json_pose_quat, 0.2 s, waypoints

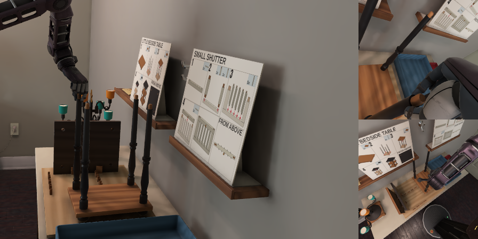R 447 -6 417, 0 0 -100, 64 -77 0, 6, tips 12 27 104, 14 53 105, 6 37 53, -8 34 48, -18 34 44. Base. Camera 271 -1473 707, 36 91 -23, 93 -35 9
{"arm": {"position": [0.447, -0.006, 0.417], "rotation": [0.000, -0.940, -0.342, -0.002], "gripper": 0.006, "thumb": [0.012, 0.027, 0.104], "index": [0.014, 0.053, 0.105], "middle": [0.006, 0.037, 0.053], "ring": [-0.008, 0.034, 0.048], "little": [-0.018, 0.034, 0.044]}, "base": [0.000, 0.000, 0.000]}

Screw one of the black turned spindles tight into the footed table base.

{"arm": {"position": [0.448, -0.006, 0.416], "rotation": [0.001, -0.891, -0.454, -0.002], "gripper": 0.007, "thumb": [0.012, 0.025, 0.104], "index": [0.014, 0.055, 0.105]}}
